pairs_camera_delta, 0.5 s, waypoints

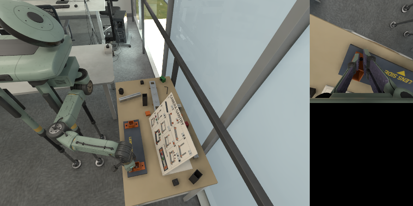R -150 381 854, -3 66 75, -59 -62 51, 9. Base. Camera 939, 4 -65 -76

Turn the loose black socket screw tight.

position x=-1 y=-1 z=+1 rotation rx=-0.3 ry=+4.1 rz=+4.6 grip=+15 | base forward=+0 left=+0 turn_left=+0.0
